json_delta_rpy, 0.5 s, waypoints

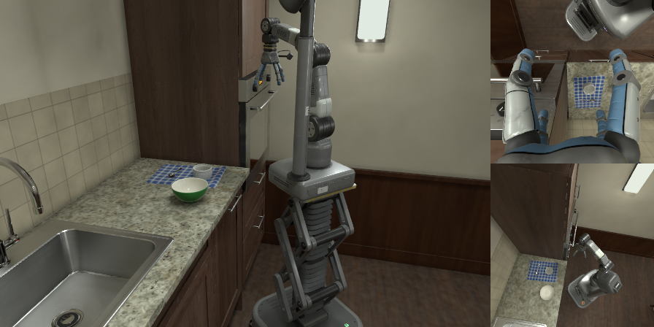R 305 46 445, 0 0 -100, 0 100 0, 126, tips 0 -73 123, 72 0 123, 0 72 123, -72 0 123. Camera -1077 980 702, 80 -47 -37, -51 -86 0

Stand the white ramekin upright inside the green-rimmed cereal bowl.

{"arm": {"position": {"x": -8.9, "y": 17.4, "z": -14.3}, "grip": 0.96, "thumb": {"thumb_x": 0.0, "thumb_y": 5.0, "thumb_z": 0.0}, "index": {"index_x": -5.0, "index_y": 0.0, "index_z": 0.0}, "middle": {"middle_x": 0.0, "middle_y": -5.0, "middle_z": 0.0}, "ring": {"ring_x": 5.0, "ring_y": 0.0, "ring_z": 0.0}}}
